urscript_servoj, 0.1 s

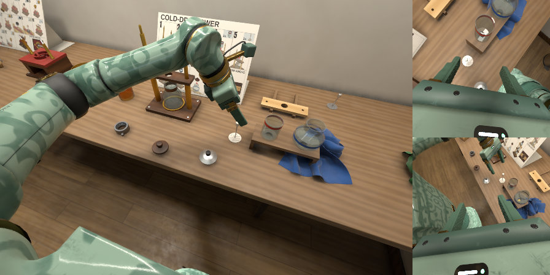R joints 88 67 -33 126 -86 99 -36, 360 -186 1230, 19 71 -68, 96 -26 -1, 69. L joints 78 35 -64 102 -130 90 -31, 540 74 986, 23 -46 -86, -91 -42 -2, 84. Torso joints 300. Base. Camera 153 26 1330, 59 22 -78, 35 -94 0
servoj([1.5413, 1.1631, -0.5798, 2.1997, -1.5025, 1.7255, -0.6197]) # right
rq_move(96) # right
servoj([1.3560, 0.6078, -1.1216, 1.7746, -2.2678, 1.5678, -0.5370]) # left
rq_move(59) # left
set_torso([0.300])
set_base([0.000, 0.000, 0.0000])

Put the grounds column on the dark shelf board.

servoj([1.5399, 1.1642, -0.5785, 2.1997, -1.5007, 1.7243, -0.6204]) # right
servoj([1.2767, 0.4972, -1.0941, 1.6927, -2.3439, 1.4333, -0.4460]) # left
set_base([0.000, 0.000, -0.0001])
